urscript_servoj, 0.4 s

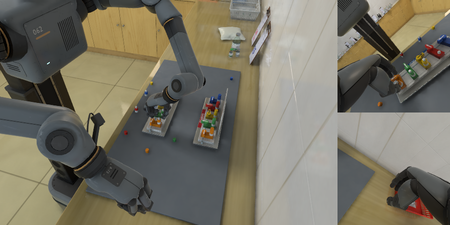R joints 99 94 -112 114 72 -37 49, 611 -353 250, 1 1 -100, 100 3 1, 28, tips 17 24 123, 25 68 125, 6 69 124, -13 40 67. L joints 95 31 -124 68 -33 80 31, 474 61 95, 0 0 -100, 100 3 0, 29, tips 17 -25 123, 26 -69 124, 6 -71 125, -13 -40 67. Torso joints 701. Base. Camera 786 -546 755, -29 66 -69, 92 40 0
servoj([1.7297, 1.6425, -1.9573, 1.9815, 1.2528, -0.6527, 0.8604]) # right
rq_move(182) # right
set_thumb([0.017, 0.024, 0.123]) # right
set_index([0.025, 0.068, 0.125]) # right
set_middle([0.006, 0.069, 0.124]) # right
set_ring([-0.013, 0.040, 0.067]) # right
servoj([1.6593, 0.5376, -2.1664, 1.1870, -0.5701, 1.3983, 0.5422]) # left
rq_move(179) # left
set_thumb([0.017, -0.025, 0.123]) # left
set_index([0.026, -0.069, 0.124]) # left
set_middle([0.006, -0.071, 0.125]) # left
set_ring([-0.013, -0.040, 0.067]) # left
set_torso([0.701])
set_base([0.000, 0.000, 0.0000])

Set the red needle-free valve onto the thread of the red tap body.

servoj([1.7344, 1.6460, -1.9553, 1.9839, 1.2585, -0.6581, 0.8557]) # right
rq_move(181) # right
set_ring([-0.013, 0.040, 0.066]) # right
servoj([1.6907, 0.8454, -2.1932, 1.5819, -0.4747, 1.0640, 0.9101]) # left
rq_move(180) # left
set_index([0.025, -0.069, 0.124]) # left
set_middle([0.006, -0.069, 0.124]) # left
set_ring([-0.013, -0.040, 0.066]) # left
set_torso([0.699])
set_base([0.000, 0.000, -0.0005])
